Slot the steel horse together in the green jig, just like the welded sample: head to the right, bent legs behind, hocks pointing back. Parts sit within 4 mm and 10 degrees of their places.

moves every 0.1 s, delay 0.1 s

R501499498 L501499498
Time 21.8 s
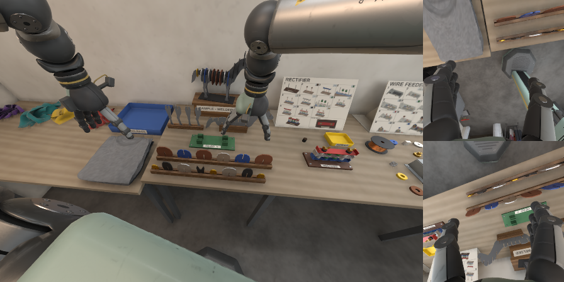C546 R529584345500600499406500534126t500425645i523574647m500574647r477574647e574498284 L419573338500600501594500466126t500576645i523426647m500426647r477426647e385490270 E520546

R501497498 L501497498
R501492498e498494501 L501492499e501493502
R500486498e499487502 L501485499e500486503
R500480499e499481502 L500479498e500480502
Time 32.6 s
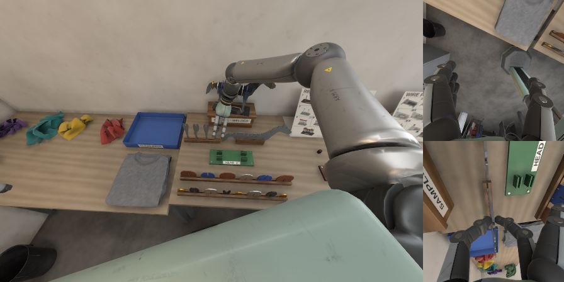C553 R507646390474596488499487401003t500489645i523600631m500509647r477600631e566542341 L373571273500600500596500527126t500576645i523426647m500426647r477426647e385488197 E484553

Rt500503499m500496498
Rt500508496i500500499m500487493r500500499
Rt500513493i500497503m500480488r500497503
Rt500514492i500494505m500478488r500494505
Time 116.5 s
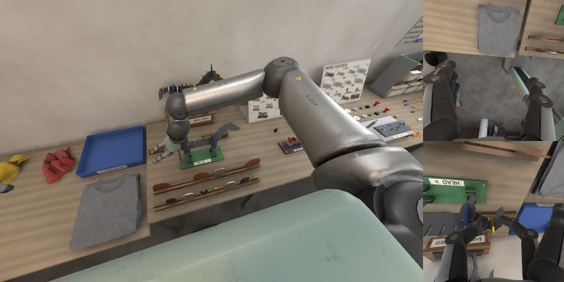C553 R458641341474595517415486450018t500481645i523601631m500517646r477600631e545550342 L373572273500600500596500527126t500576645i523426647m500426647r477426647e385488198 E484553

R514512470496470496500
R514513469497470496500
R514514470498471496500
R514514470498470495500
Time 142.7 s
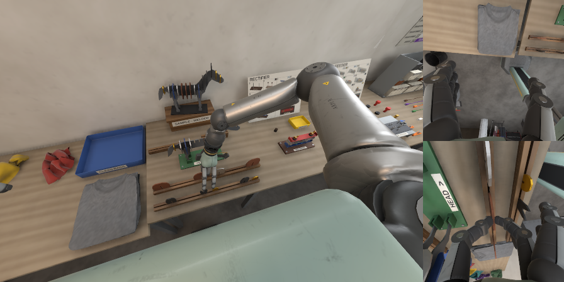C553 R490661327477595480530487405000t500492644i523584642m500507646r477585641e570552341 L373571273500600500596500527126t500576645i523426647m500426647r477426647e385488198 E484553

R501485499500501500500i500495502r500494503e501490501
R501475499500509500500e508485499
R501466500500518501500e517484496 Le499499503
R502463501500524502500e521486494
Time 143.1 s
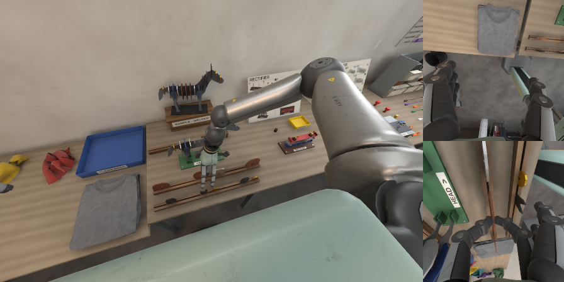C553 R490655326476595481525487404000t500492644i523578645m500507646r477579645e572549341 L373572273500600500596500527126t500576645i523426647m500426647r477426647e385488198 E484553

R501462501499528502500e520486494
R499461503499530502500e516485494
R498461506500530502500e511483495
R497463510500530502500e505484496
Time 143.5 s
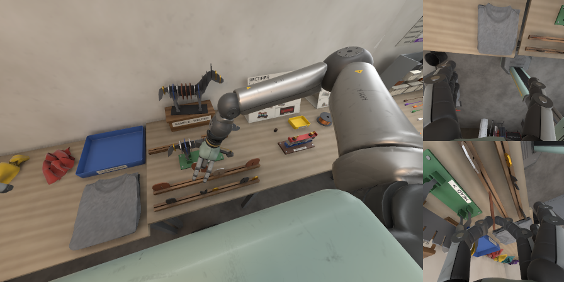C553 R489636328468595494480487403000t500492644i523578645m500507646r477578645e581540338 L373571273500600500596500527126t500576645i523426647m500426647r477426647e385488198 E484553

R495465514500530502500e499481497
R494470518500530501500e493482499
R492472522501530501500
R490478527501530501500
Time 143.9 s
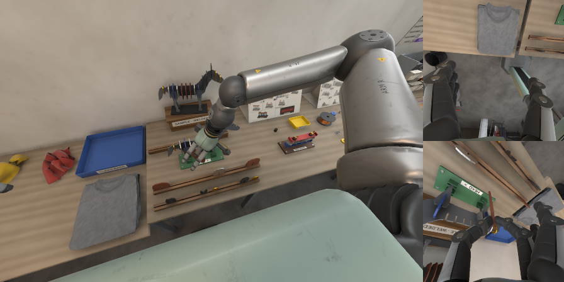C553 R487624334467594507444487418000t500492644i523578645m500507646r477578645e581534337 L373571273500600500596500527126t500576645i523426647m500426647r477426647e385488198 E484553

R489484530501530501500
R489488533501530501500
R489491532502529501500
R492500524502521501500
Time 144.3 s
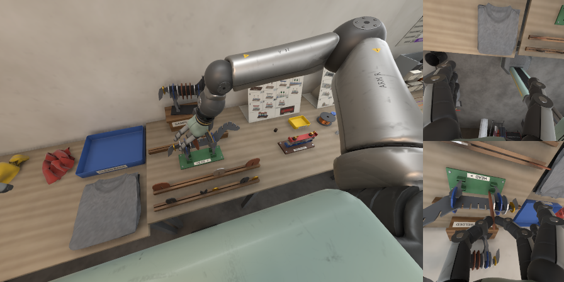C553 R481617350474594524412487455000t500492644i523578645m500507646r477578645e569529339 L373571273500600500596500527126t500576645i523426647m500426647r477426647e385488198 E484553

R495507514501512501500e485502503
R500506506
hold
R502499499
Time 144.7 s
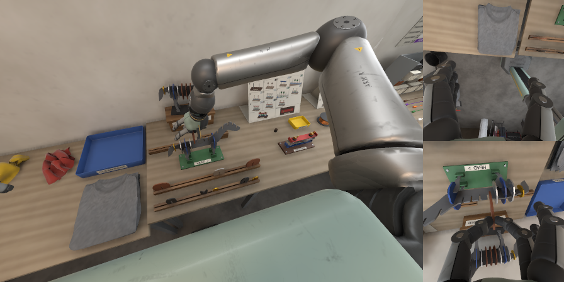C553 R479619356478593529406487470000t500492644i523578645m500507646r477578645e566530339 L373572273500600500596500527126t500576645i523426647m500426647r477426647e385488198 E484553

hold
hold
R501500499500500499500
R501501499
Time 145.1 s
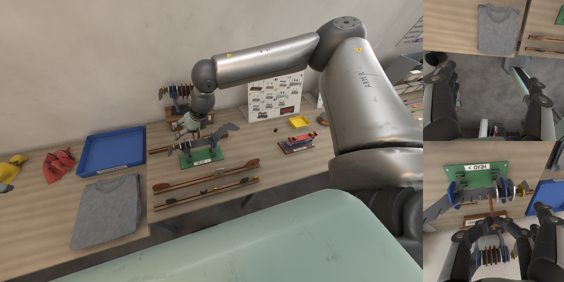C553 R479619356478593529406487470000t500492644i523578645m500507646r477578645e565530340 L373572273500600500596500527126t500576645i523426647m500426647r477426647e385488198 E484553

R501501500501500499500
R501501500501500499500
R502502499
R502504499
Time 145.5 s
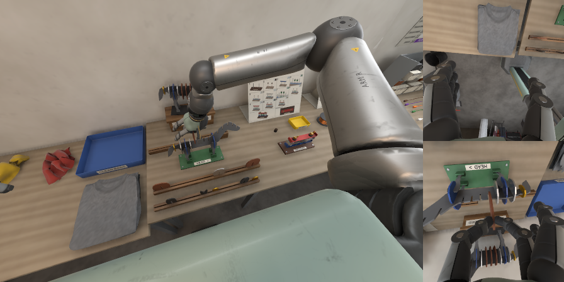C553 R479620356479593529405489469000t500492644i523578645m500507646r477578645e564531340 L373572273500600500596500527126t500576645i523426647m500426647r477426647e385488198 E484553

R502505499
R501505499
R501504499
R501504499
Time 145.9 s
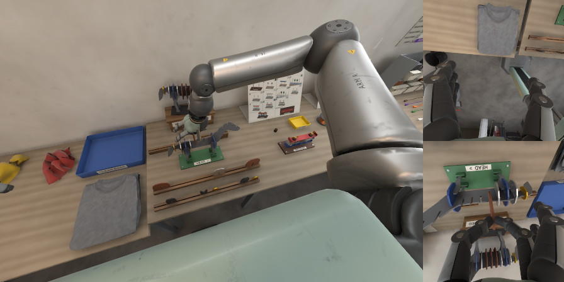C553 R479623356479593529405489470000t500492644i523578645m500507646r477578645e564532340 L373572273500600500596500527126t500576645i523426647m500426647r477426647e385488198 E484553

R502504499
R502504499
R502504499
R501505499
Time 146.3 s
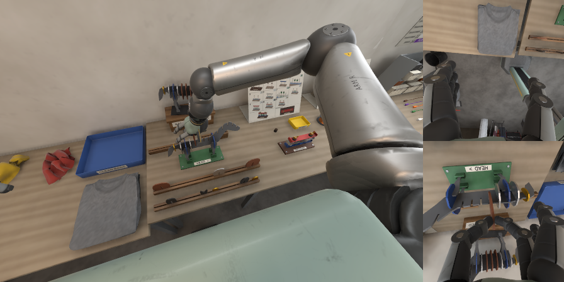C553 R479625356479593529405489470000t500492644i523578645m500507646r477578645e564533340 L373572273500600500596500527126t500576645i523426647m500426647r477426647e385488198 E484553

R501505499
R501504499
R502504499
R502507499
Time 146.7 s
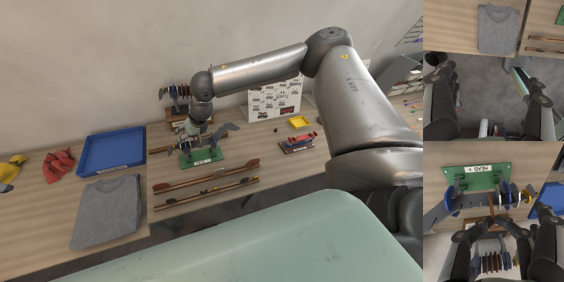C553 R479627356479593529405488470000t500492644i523578645m500507646r477578645e563535341 L373572273500600500596500527126t500576645i523426647m500426647r477426647e385488198 E484553

R501499500
R502498500
hold
hold
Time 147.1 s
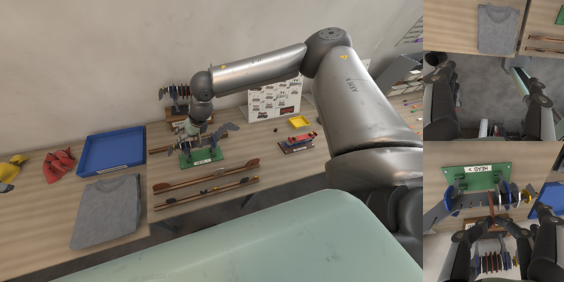C553 R479627356479593529405489470000t500492644i523578645m500508646r477578645e563535341 L373572274500600500596500527126t500576645i523426647m500426647r477426647e385488198 E484553

hold
hold
R502495498
R502492499
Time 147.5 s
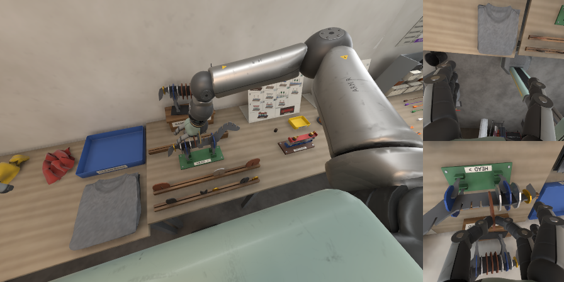C553 R479627356479593529405489470000t500492644i523578645m500508646r477578645e564535341 L373572273500600501596500527126t500576645i523426647m500426647r477426647e385488198 E484553

hold
R501497499
hold
hold
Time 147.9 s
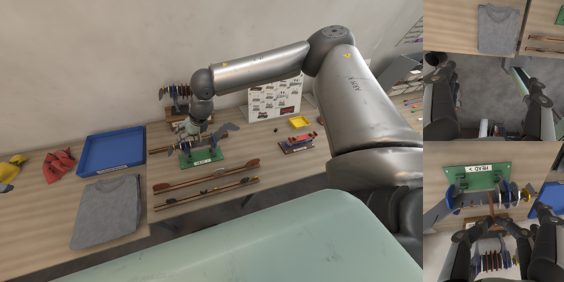C553 R479625356479593529405489470000t500492644i523578645m500508646r477578645e564534340 L373572273500600500596500527126t500576645i523426647m500426647r477426647e385488198 E484553

hold
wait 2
R502500498499500500500
hold
R502500499
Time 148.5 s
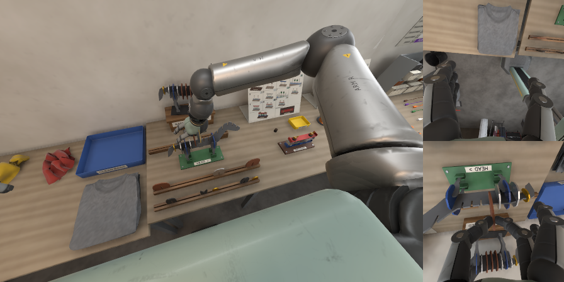C553 R479626356479594528405489470000t500492644i523578645m500508646r477578645e564534341 L373572273500600500596500527126t500576645i523426647m500426647r477426647e385488198 E484553

R502501499
R502504499
R501505499
R501504499
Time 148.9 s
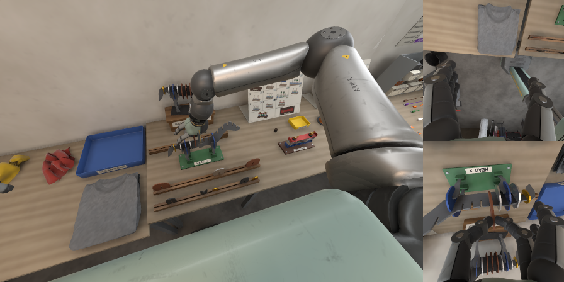C553 R480627356479594528405488470000t500492644i523578645m500508646r477578645e564535341 L373572273500600500596500527126t500576645i523426647m500426647r477426647e385488198 E484553

R502505499
R502507499
R501499500500500500500
R502498500
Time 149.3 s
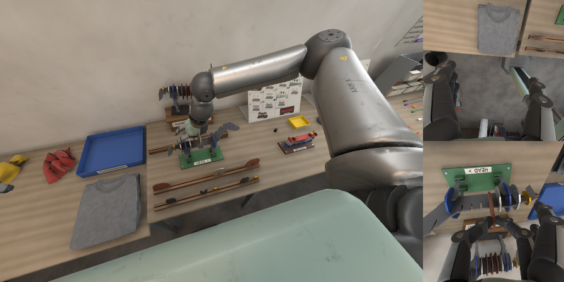C553 R479628356479593529405488470000t500492644i523578645m500508646r477578645e564536342 L373572274500600501596500527126t500576645i523426647m500426647r477426647e385488199 E484553

Rm500478488r500499500
R502500499
hold
hold
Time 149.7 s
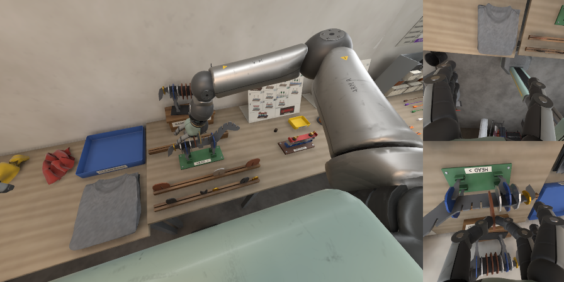C553 R479627356479594529405488470000t500492644i523578645m500508646r477577645e564535341 L373572273500600500596500527126t500576645i523426647m500426647r477426647e385488198 E484553

R502496499
R502493500
R501494500
hold
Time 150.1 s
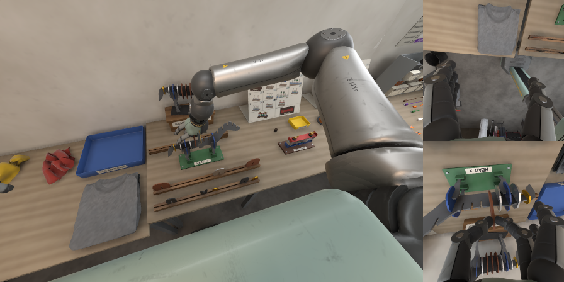C553 R480626356479594528405488470000t500492644i523578645m500508646r477577645e564535341 L373572273500600500596500527126t500576645i523426647m500426647r477426647e385488198 E484553

hold
hold
hold
hold
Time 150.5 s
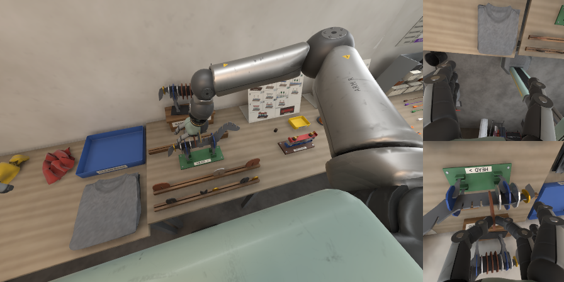C553 R480626356479594528405488470000t500492644i523578645m500508646r477577645e564535341 L373572273500600500596500527126t500576645i523426647m500426647r477426647e385488198 E484553

R501500500
R501501500
R501501500500501501500
R502501499
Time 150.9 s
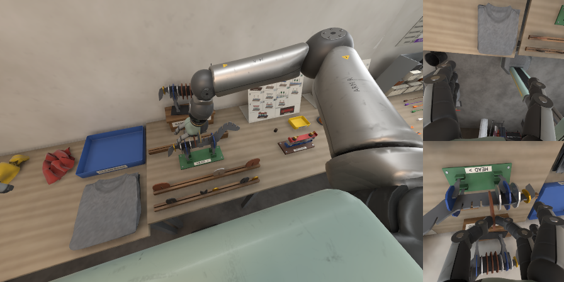C553 R479626356479594528405488470000t500492644i523578645m500508646r477577645e564535341 L373572273500600500596500527126t500576645i523426647m500426647r477426647e385488198 E484553

R502502499
R502504499
R501505499
R502506499
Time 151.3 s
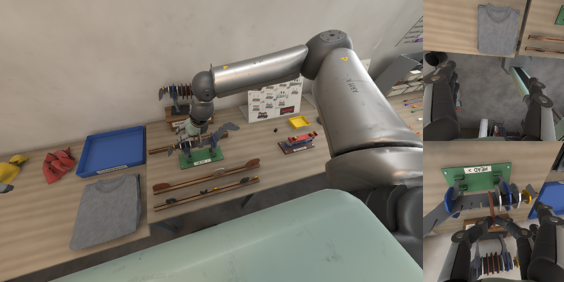C553 R479627356478593529405487470000t500492644i523578645m500508646r477577645e564536341 L373572273500600501596500527126t500576645i523426647m500426647r477426647e385488198 E484553

R502508499
R501506500
R501504499
R502504498
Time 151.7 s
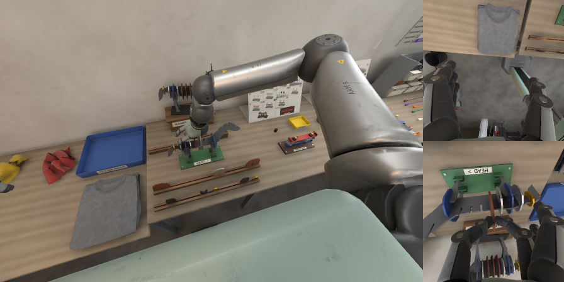C553 R480631356479593529405488470000t500492644i523578645m500508646r477577645e564538341 L373572273500600500596500527126t500576645i523426647m500426647r477426647e385488198 E484553

R502504498
R502504499
R501505500
R501505500
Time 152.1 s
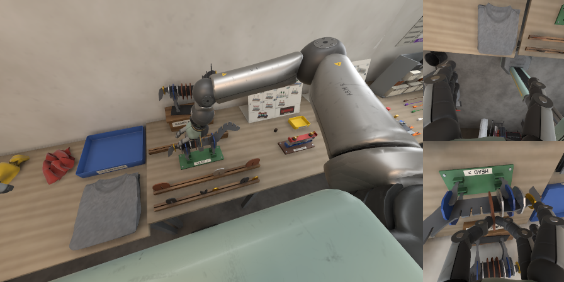C553 R480633356479593529405488470000t500492644i523578645m500508646r477577645e564539341 L373572273500600500596500527126t500576645i523426647m500426647r477426647e385488198 E484553

R501505499
R502504499
R502504499
R502504499
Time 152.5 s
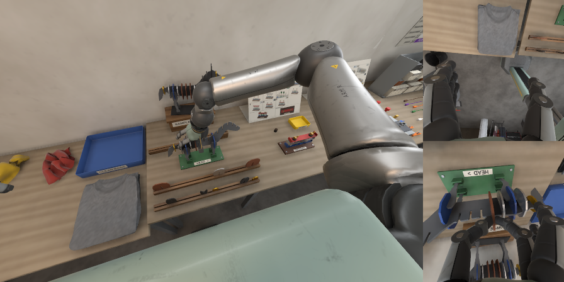C553 R480636356479593529405488470000t500492644i523578645m500508646r477577645e564541342 L373572273500600500596500527126t500576645i523426647m500426647r477426647e385488198 E484553

R502505499
R501505499
R501504499t500512495m500477487
hold
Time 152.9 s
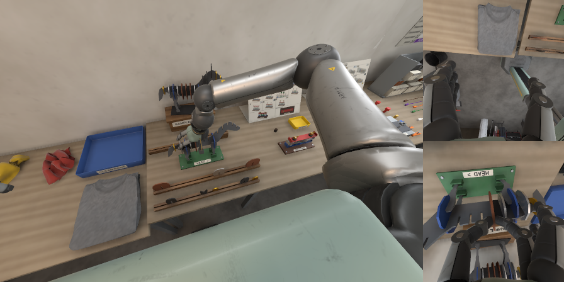C553 R480638356479593528405488470000t500492644i523578645m500508646r477577645e563543342 L373572273500600500596500527126t500576645i523426647m500426647r477426647e385488198 E484553

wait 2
R502500499t500507497m500486493
R501502500t500501499m500497499
Rt500499500m500501500
R502500499
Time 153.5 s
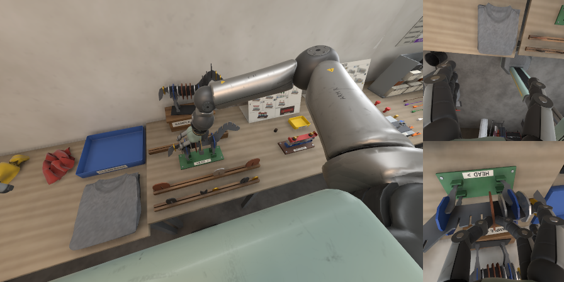C553 R479639356479593529405488470000t500491645i523578645m500509647r477577645e563544342 L373572273500600500596500527126t500576645i523426647m500426647r477426647e385488198 E484553

Rt500499500
R503498499m500500499
Rt500495499i500502499m500504499r500502499
R503497500t500492500i500512494m500508500r500511494
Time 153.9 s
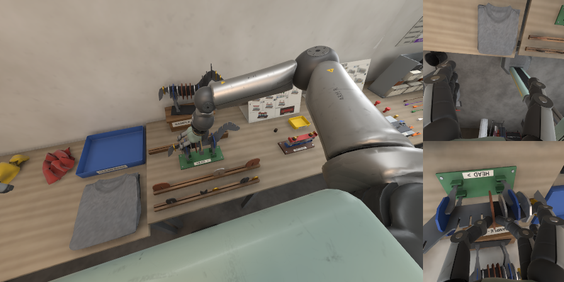C553 R480639356479593529405487470003t500489645i523578645m500511646r477577645e564544342 L373572273500600500596500527126t500576645i523426647m500426647r477426647e385488198 E484553

R503495500i500514492m500508500r500517491e499495500
R504492499i500514492m500504500r500515491e503492499
R507485498500497500500i500512492m500501500r500511492
R515480497499492500500i500510493r500510493
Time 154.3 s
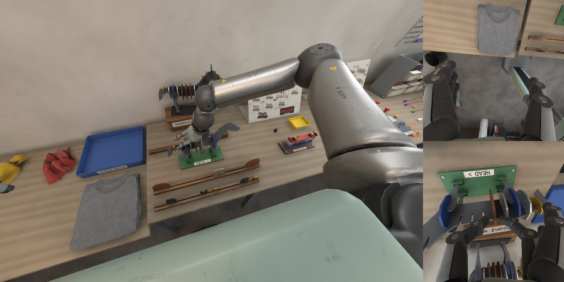C553 R481637356479593529405487470018t500482645i523593637m500518646r477593636e566541341 L373572273500600500596500527126t500576645i523426647m500426647r477426647e385488198 E484553

R531486496499484500500i500508494r500507495
R545498494499476499500r500505497
R552508494499473499500
R551512494499473499500e555505478
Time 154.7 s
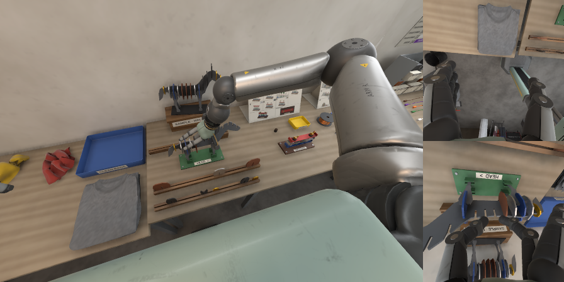C553 R495633354473594521417488445018t500482645i523601630m500517646r477602629e588540335 L373572273500600501596500527126t500576645i523426647m500426647r477426647e385488198 E484553

R549515494499472499500r500501499
R548516494499472499500i500502498
R547518494499473498500
R547518493499472498500
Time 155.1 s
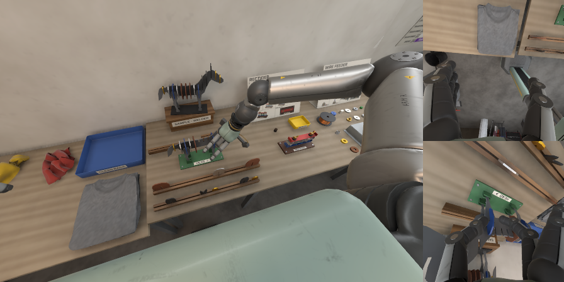C553 R516639352468594507445488417018t500482645i523601630m500517646r477601631e606543325 L373571273500600500596500527126t500576645i523426647m500426647r477426647e384488198 E484553

R548518493499472498500e522502483
R548518494499472498500
R548518494500472498500
R547519493500472498500
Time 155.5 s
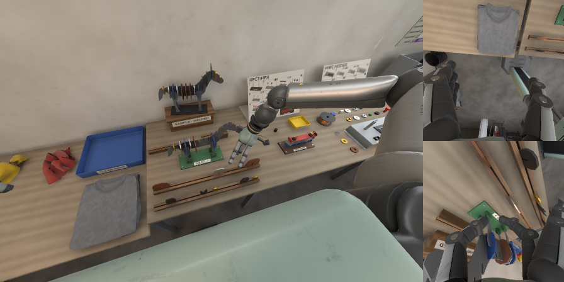C553 R536648349470595493484487402018t500482645i523601631m500517646r477601631e615545318 L373572274500600500596500527126t500576645i523426647m500426647r477426647e384488198 E484553

R546518493500473498500e509510491
R542517494500475498500
R533514495500481498500
R522510497501487499500e503507498
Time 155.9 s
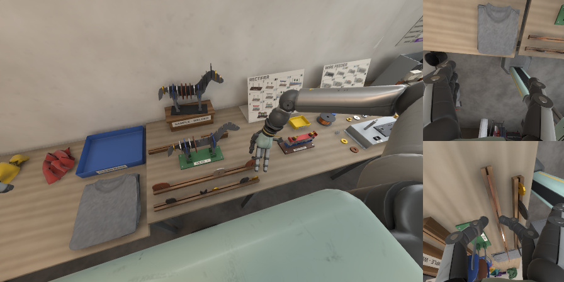C553 R555655347477596482521487403018t500482645i523601631m500517646r477601631e618548315 L372571274500600500596500527126t500576645i523426647m500426647r477426647e384488198 E484553

R511505497
R504502498500498499500
hold
R499499499500500500500
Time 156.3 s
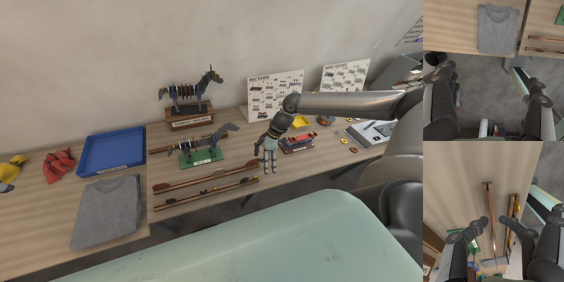C553 R559658346479596481529487405018t500482645i523601631m500517646r477601631e619550314 L372572274500600500596500527126t500576645i523426647m500426647r477426647e384488198 E484553

Rt500502500i500502498m500499500
R500504500t500505500m500496500
R501509500
R500510500500500501500t500505500i500502498m500496500
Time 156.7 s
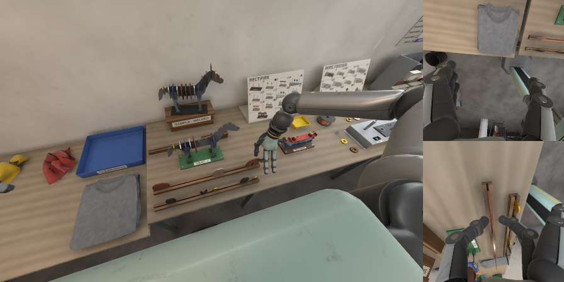C553 R559659346479596481529487405014t500484645i523601631m500515646r477601631e618551315 L373572274500600500596500527126t500576645i523426647m500426647r477426647e384488198 E484553

R499507500t500505500m500496500
R500504499t500505500m500496500
Rt500505500m500496500
R500499499t500505500m500496500
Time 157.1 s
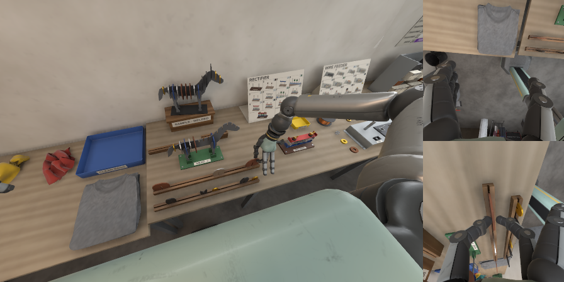C553 R559662346478596481529487405004t500489645i523600631m500511646r477601631e618552315 L372572274500600500596500527126t500576645i523426647m500426647r477426647e384488198 E484553

Rt500502500m500495500
Rt500504498i500502498m500493497r500501499
Rt500509495i500499501m500485492r500498502
Rt500514492i500495504m500479488r500494505
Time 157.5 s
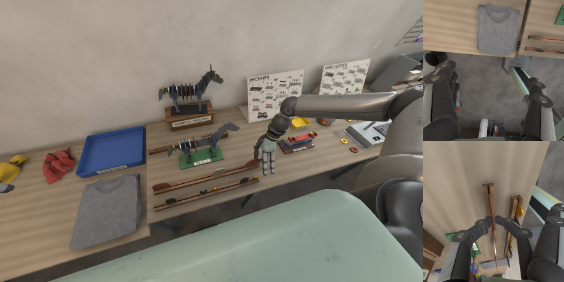C553 R559662346478596481529488405000t500491645i523600632m500509647r477601631e618552315 L372572274500600500596500527126t500576645i523426647m500426647r477426647e384488198 E484553

Ri500493505r500492506
Rt500514493i500493505r500492506
Ri500493505r500493505
Ri500493504m500480489r500493504
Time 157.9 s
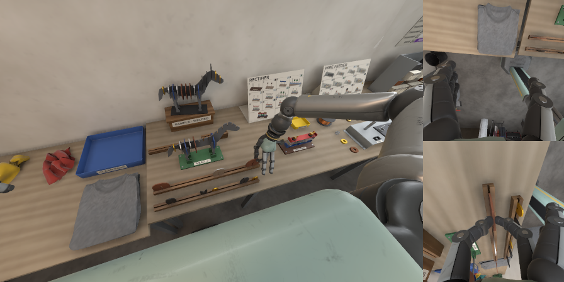C553 R559662346478596481529488405000t500492644i523591638m500508646r477591638e618552315 L373572274500600500596500527126t500576645i523426647m500426647r477426647e384488198 E484553

R499498498i500493504r500495503
Ri500495503r500495503
Ri500494503r500495503
hold
